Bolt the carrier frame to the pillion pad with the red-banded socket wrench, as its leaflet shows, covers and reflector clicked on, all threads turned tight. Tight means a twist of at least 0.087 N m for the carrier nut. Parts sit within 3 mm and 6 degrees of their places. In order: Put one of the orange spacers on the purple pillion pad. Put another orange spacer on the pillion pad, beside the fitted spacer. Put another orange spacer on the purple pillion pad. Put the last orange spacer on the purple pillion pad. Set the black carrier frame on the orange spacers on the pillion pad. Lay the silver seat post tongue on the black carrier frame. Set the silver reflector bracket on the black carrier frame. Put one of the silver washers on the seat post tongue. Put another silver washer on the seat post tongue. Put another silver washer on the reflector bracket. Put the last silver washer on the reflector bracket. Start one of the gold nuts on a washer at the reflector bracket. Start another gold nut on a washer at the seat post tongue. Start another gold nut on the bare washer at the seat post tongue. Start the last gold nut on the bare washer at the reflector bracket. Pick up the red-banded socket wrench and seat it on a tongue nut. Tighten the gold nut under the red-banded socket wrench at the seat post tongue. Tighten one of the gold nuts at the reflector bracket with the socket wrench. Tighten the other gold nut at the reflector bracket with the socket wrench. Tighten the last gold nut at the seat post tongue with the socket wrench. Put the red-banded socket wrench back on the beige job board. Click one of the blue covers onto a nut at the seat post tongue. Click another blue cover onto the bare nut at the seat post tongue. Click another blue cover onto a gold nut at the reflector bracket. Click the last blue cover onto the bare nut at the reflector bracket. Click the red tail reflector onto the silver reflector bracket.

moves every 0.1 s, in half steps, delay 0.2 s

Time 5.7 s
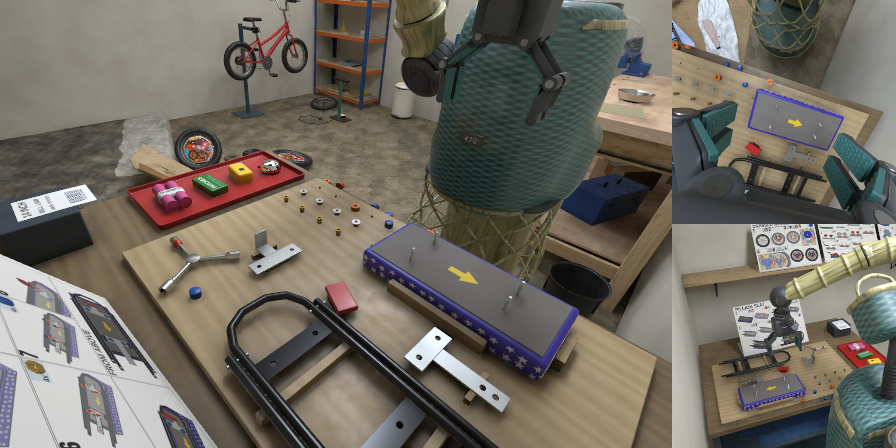C534 R553533372500600500572500431112e513432476

hold
R504500499 B500500499
R506500497500498500500 B500500495
R509500495 B500500490
R509498495500498500500 B500500486
R513498494500496500500 B500500483
R518500490500496500500 B500500481
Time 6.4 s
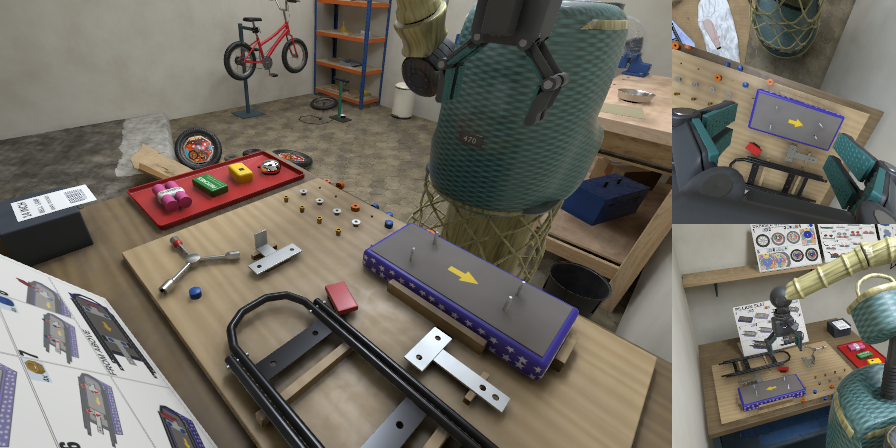C534 R553534373500600500572500430112e514432477

R522502487500496500500 B500500481
R524502487500494500500 B500500483
R524500487500494500500 B500500487
R522500487500494500500 B500500491
